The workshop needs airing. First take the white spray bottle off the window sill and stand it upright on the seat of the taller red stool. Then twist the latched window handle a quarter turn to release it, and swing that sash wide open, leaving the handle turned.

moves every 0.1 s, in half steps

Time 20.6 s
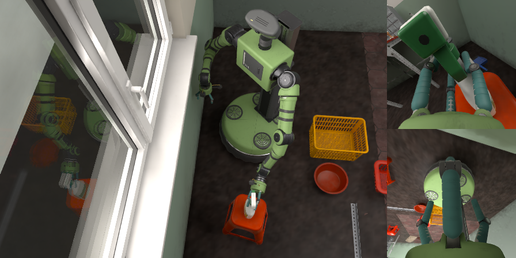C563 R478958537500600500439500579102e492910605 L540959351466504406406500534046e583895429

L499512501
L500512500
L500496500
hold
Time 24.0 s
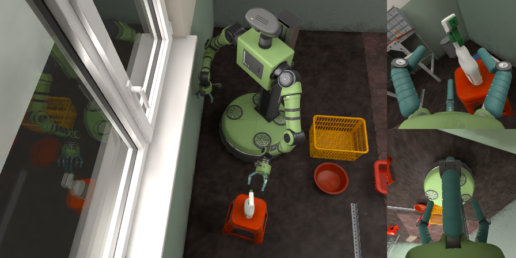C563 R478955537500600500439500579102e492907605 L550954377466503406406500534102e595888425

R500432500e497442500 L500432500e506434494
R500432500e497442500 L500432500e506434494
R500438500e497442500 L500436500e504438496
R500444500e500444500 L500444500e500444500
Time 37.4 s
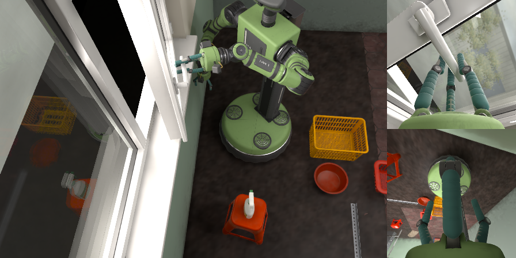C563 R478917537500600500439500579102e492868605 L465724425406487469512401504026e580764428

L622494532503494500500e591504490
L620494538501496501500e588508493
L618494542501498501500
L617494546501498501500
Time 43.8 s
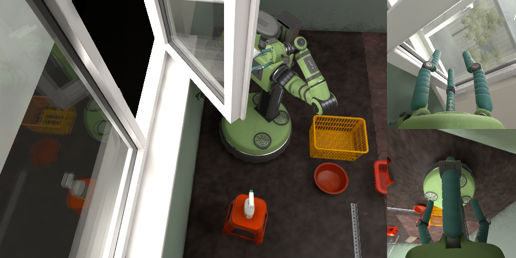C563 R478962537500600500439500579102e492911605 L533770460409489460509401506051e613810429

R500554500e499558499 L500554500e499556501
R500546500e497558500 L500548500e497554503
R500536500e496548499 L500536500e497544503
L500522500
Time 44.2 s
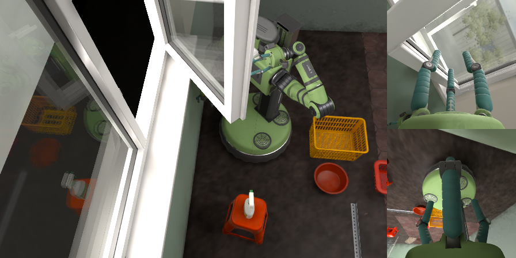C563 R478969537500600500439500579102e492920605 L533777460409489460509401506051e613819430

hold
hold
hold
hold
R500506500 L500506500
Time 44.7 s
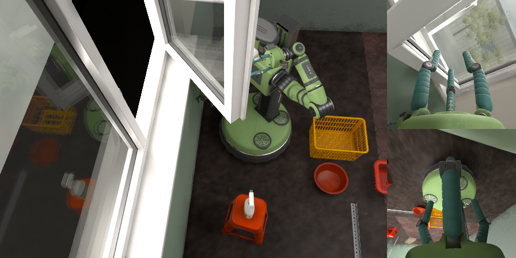C563 R478970537500600500439500579102e492922605 L533778460409489460509401506051e613820430

R500514500e500514500 L500514500e500514500
R500528500e500526500 L500526500e500526500
R500542500e500542500 L500540500e500542500
R500554500e501552499 L499552499e500552500
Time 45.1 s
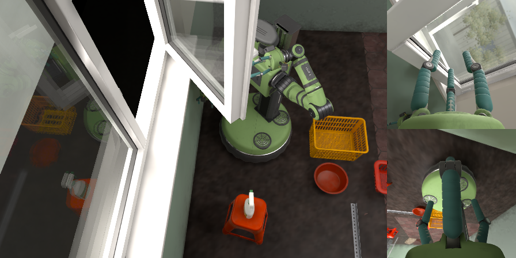C563 R478973537500600500439500579102e492925605 L533781460409489460509401506051e613823430

R500566500e503558500 L500566500e503562497
R500570500e503560500 L500570500e503566497
R500568500e503560500 L500568500e503564497
R500562500e500560500 L500562500e501562499
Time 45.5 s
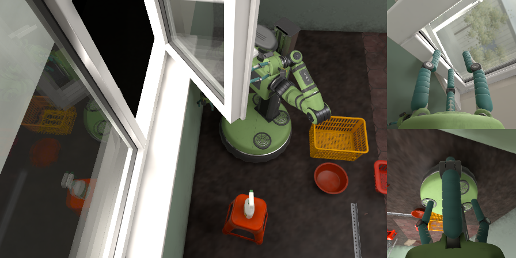C563 R478985537500600500439500579102e492934605 L533792460409489460510401506051e613832429

R500560500e500560500 L500560500e500560500
R500560500e500560500 L500560500e500560500
R500560500e500560500 L500562500e500560500
R500562500e500560500 L500562500e500562500
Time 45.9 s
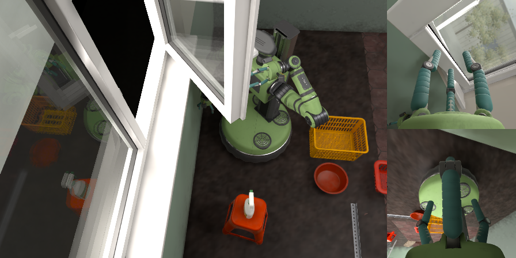C563 R478994537500600500439500579102e492943605 L533802460409489460509401506051e613842429

R500562500e500562500 L500562500e500562500
R500562500e500562500 L500562500e500562500
R500562500e500562500 L500562500e500562500
R500560500e500562500 L500560500e500562500
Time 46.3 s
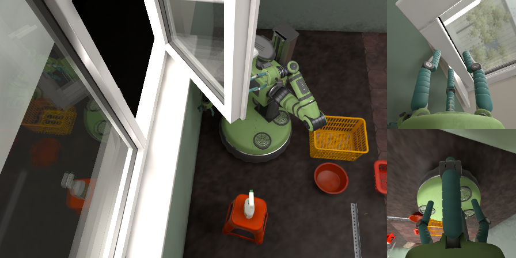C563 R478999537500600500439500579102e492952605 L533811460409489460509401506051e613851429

R500562500e500562500 L500562500e500562500
R500560500e500562500 L500560500e500562500
R500560500e500562500 L500562500e500562500
R500560500e500562500 L500560500e500562500
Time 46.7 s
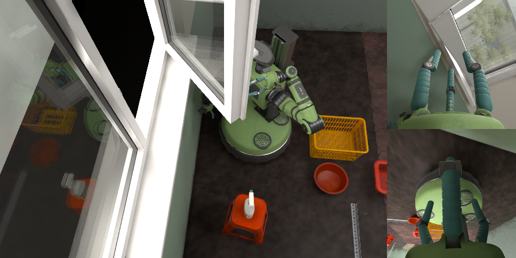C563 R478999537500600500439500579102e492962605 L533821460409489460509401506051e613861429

R500562500e500562500 L500562500e500562500
R500558500e500562500 L500558500e499560501
R500550500e497560500 L500550500e497556503
R500538500e497548500 L500538500e497544503
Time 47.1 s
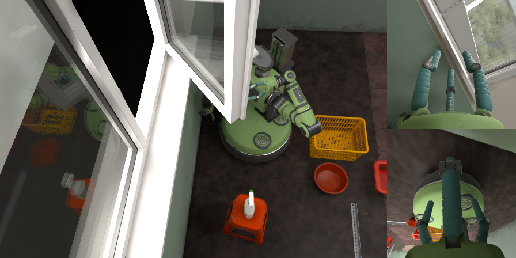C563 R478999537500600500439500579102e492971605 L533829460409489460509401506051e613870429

Re497532500 Le497528503
R500512500
hold
hold
L500502500
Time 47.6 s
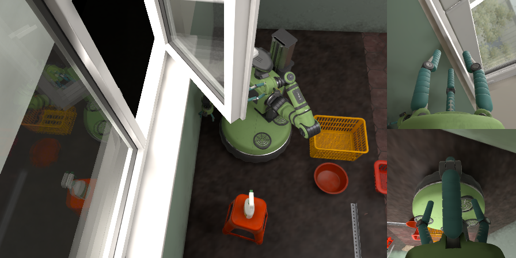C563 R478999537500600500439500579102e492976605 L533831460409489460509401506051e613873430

hold
hold
L482504498501502504500
L460506496503504511493
L422512492502508523500
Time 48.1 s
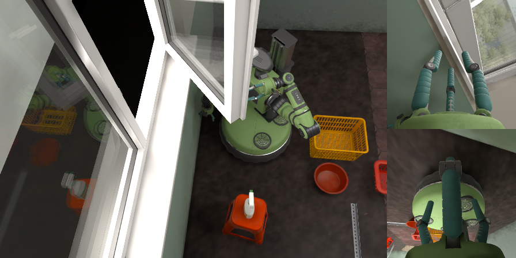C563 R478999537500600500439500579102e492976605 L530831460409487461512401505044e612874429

L391514488504510533491
L369518488502512542500
L359518489501514547494
L359520492496516548500
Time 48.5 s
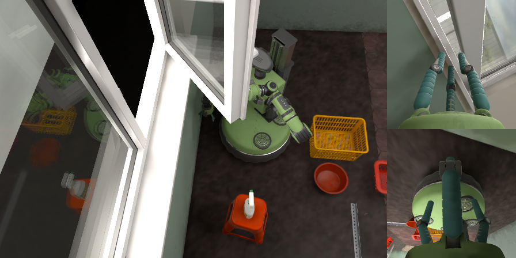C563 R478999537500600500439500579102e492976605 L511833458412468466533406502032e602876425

L362518492495516549490e385540470
L367518492491516551500e382548475
L373514492488516551478e380560479
L379508489485516551500e383568485
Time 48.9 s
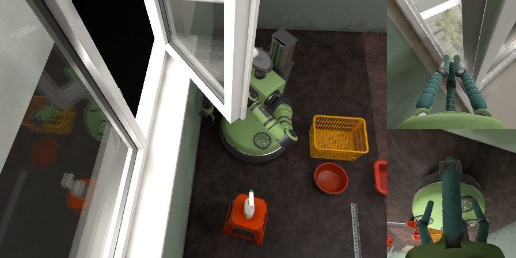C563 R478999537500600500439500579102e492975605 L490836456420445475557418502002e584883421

L389500485484516549500
L400480483481516546500
L414458486479516545500
L429436490477516545500
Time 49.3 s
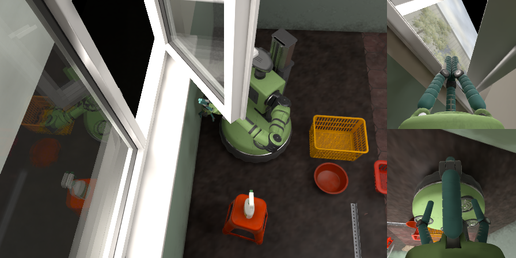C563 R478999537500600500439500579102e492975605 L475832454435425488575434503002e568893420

L441420496477516545500e416522528
L449416502475516543500e416510537
L455414505477516542500e419498545
L464420509475516538500e427488548
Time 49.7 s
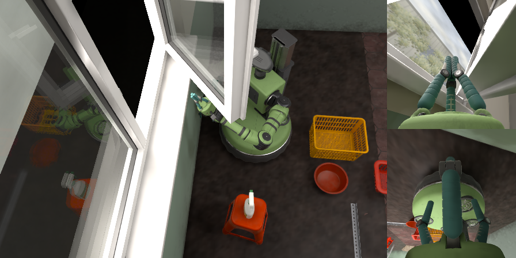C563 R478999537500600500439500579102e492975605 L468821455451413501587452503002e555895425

L479432512478514532500
L505452523483510522500
L533472532491506514500
L556488538494504511500
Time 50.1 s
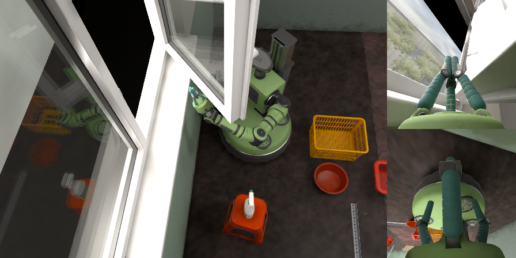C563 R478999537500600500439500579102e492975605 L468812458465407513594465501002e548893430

L567498541497502514500
L573502544495502518500
L581500552492504524500e516506488
L587498561491504522500e519502488
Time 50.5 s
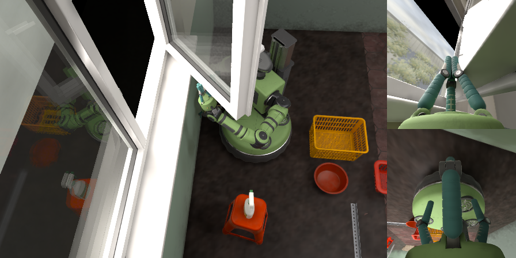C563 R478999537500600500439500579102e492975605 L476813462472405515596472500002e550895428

L585498565488504522500
L575502566487504521500
L570504564484504521500
L567506561483504519500
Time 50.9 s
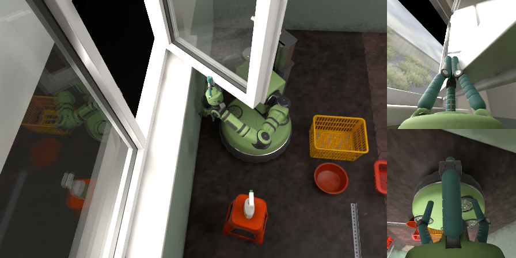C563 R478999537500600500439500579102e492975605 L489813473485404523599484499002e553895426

L564504563483504519500e510494496
L561506566481506515500e511488497
L555508569480506514500e510486499
L545508564480504511500e510488499
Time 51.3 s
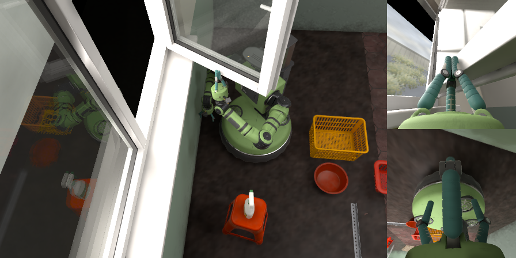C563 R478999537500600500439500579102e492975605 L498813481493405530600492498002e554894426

L540508559481502510500e508486500
L534506553483502508500
L532504547484502507500
L526504544486502505500
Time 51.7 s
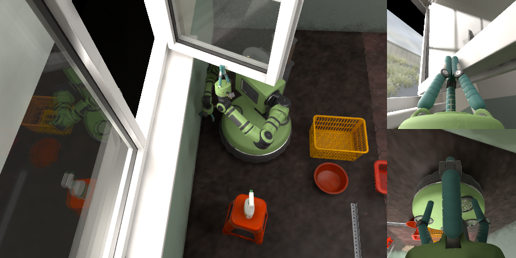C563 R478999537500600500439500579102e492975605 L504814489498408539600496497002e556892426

L523506544484502504500
L519506540486502503500
L515506536487502501500
L511504528490502501500
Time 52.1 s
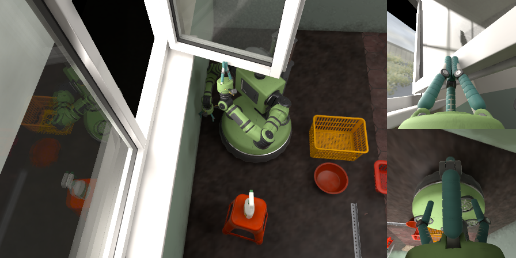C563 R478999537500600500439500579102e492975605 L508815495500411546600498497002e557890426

L508502523493502501500
L504502516494500500500
L503500511
L501502507497500500500
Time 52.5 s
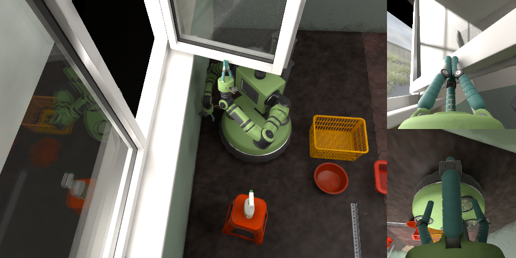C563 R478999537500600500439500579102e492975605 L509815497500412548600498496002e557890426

hold
hold
hold
L493502490
L486502471497500500533
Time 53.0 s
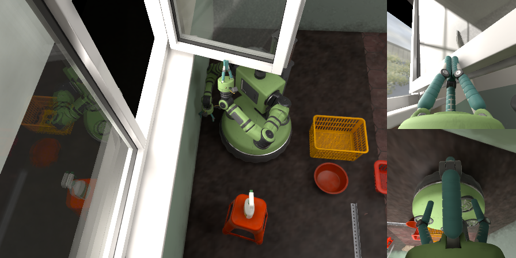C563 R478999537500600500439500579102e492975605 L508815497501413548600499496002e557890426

L476502443
L468500415500500500540e520504489
L464502402500500500540
L464502405500500500540
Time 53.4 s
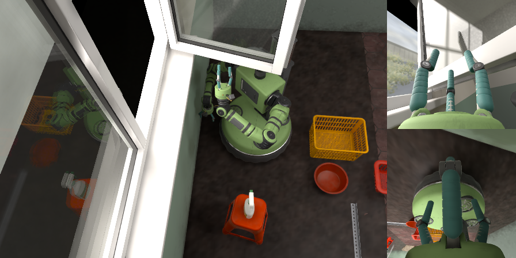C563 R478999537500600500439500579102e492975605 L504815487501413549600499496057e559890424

L470502420500500500540
L477502442500500500522
L486502466
hold
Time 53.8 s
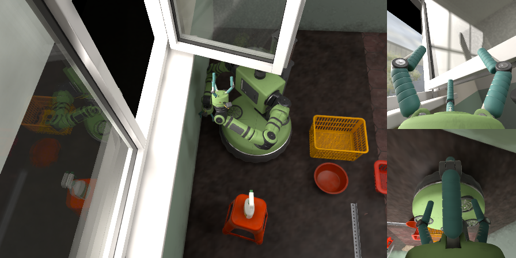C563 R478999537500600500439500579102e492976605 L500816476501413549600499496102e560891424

L497500494
hold
hold
hold
